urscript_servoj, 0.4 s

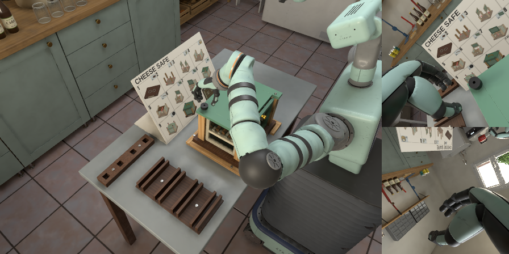R joints 149 88 -116 117 10 -17 15, 598 -173 461, 98 -1 20, 4 98 -17, 37, tips 12 14 104, 20 64 105, 6 64 105. L joints 119 103 -77 129 118 -97 92, 455 298 278, 0 0 -100, -99 -15 0, 34, tips 13 -16 104, 20 -62 105, 6 -63 105. Torso joints 165. Base. Camera 92 860 917, 40 -52 -76, -80 -60 0
servoj([2.5956, 1.5411, -2.0250, 2.0414, 0.1769, -0.2884, 0.2592]) # right
rq_move(138) # right
set_thumb([0.012, 0.014, 0.104]) # right
set_index([0.020, 0.064, 0.105]) # right
set_middle([0.006, 0.064, 0.105]) # right
servoj([2.0742, 1.7925, -1.3354, 2.2432, 2.0577, -1.7011, 1.6104]) # left
rq_move(148) # left
set_thumb([0.013, -0.016, 0.104]) # left
set_index([0.020, -0.062, 0.105]) # left
set_middle([0.006, -0.063, 0.105]) # left
set_torso([0.165])
set_base([0.000, 0.000, 0.0000])

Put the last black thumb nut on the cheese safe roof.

servoj([2.5180, 1.5779, -1.9252, 1.9776, -0.5808, 0.4732, -0.3759]) # right
set_thumb([0.013, 0.014, 0.104]) # right
servoj([2.0755, 1.7927, -1.3347, 2.2430, 2.0594, -1.7029, 1.6107]) # left
rq_move(146) # left
set_middle([0.006, -0.063, 0.106]) # left
